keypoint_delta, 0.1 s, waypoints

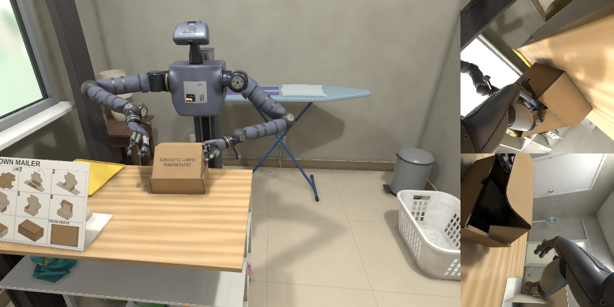R -422 565 1098, -26 70 -66, 83 -19 -52, 60, tips 15 9 124, 24 84 125, 7 84 125, -10 40 66, -21 39 60. L -139 639 1150, -37 4 -93, 90 -24 -36, 0, tips 15 -38 125, 25 -53 126, 6 -51 124, -11 -43 56, -22 -42 51. Base. Camera 745, -2 47 88, 100 3 0

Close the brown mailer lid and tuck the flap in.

R515471484508525545483528526t500499500i500500500r500500500l500500500 L500500498499502501499502501t499485494i496512495m500501499r500500500l501501501 B500500500
